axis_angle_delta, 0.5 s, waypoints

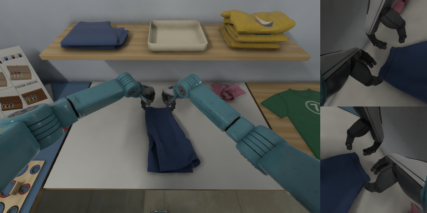R 605 -43 59, -2 0 -100, 90 44 -2, 42, tips 15 18 124, 21 75 126, 4 75 125. L 612 60 59, -1 2 -100, -90 44 2, 42, tips 15 -18 124, 21 -75 125, 4 -75 125. Base. Head 0 50. Camera 130 0 605, 65 0 -76, 0 -100 0

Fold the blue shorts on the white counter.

right position: 0.8 0.7 -1.9; rotation: -0.13 0.11 -0.98 1.3; gripper: 4.2; thumb: 0.0 0.0 0.0; index: 0.0 0.0 0.0; middle: 0.0 0.0 0.0
left position: 0.2 0.0 -1.8; rotation: -0.39 0.04 0.92 1.6; gripper: 4.2; thumb: 0.0 0.0 0.0; index: 0.0 0.0 0.0; middle: 0.0 0.0 0.0
base: 0.0 0.0 0.0
head: 0.0 -0.1
